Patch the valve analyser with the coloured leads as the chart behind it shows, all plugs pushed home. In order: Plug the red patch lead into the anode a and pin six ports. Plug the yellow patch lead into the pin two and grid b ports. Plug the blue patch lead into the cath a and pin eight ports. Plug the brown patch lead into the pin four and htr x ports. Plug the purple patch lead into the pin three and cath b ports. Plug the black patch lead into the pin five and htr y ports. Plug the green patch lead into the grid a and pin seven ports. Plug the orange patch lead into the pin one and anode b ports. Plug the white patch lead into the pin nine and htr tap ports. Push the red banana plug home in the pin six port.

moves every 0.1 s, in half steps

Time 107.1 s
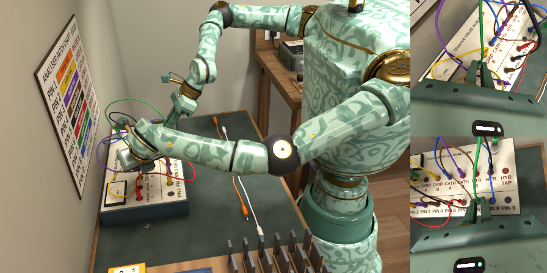C534 R462647480441579483473500596011e513582556 L446647433469579553586500551010e535611392

hold
hold
hold
R502506500500500502500 L500502500
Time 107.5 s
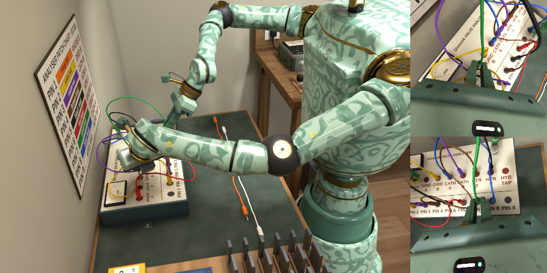C534 R462647480441579483473500596011e513582556 L446647433469579553586500551010e535611392

R500514500499500504500 L500504500
R501512496
R499504492 L500502500
R499500490 L502504498
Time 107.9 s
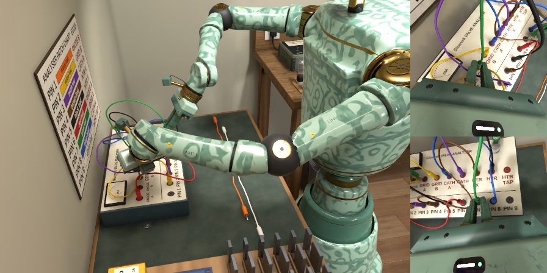C534 R461649480440578483473500596011e512583555 L446648433469579553586500551010e534611393

R499500490 L502506498
R499504494 L502508500
R500506498 L500508500
R502508500 L500510500
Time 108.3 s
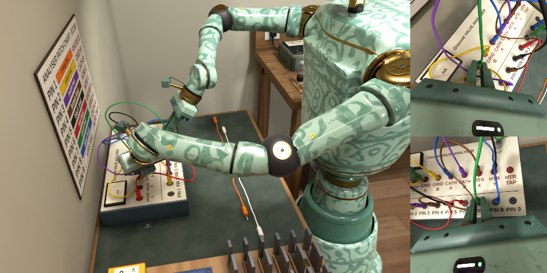C534 R461650478440578483473500596011e512584554 L446650433469579553586500551010e535612393

R502508500 L502508500
L502504500
hold
hold
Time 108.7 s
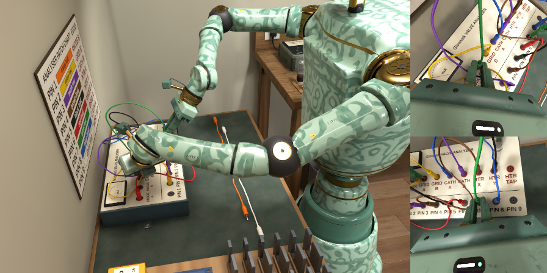C534 R461651478439578483473500596010e512585554 L446651433468579553586500551010e535613393

R502510500 L502510500
R502520500 L502520500
R502526500 L502528500
R502528500 L502528500
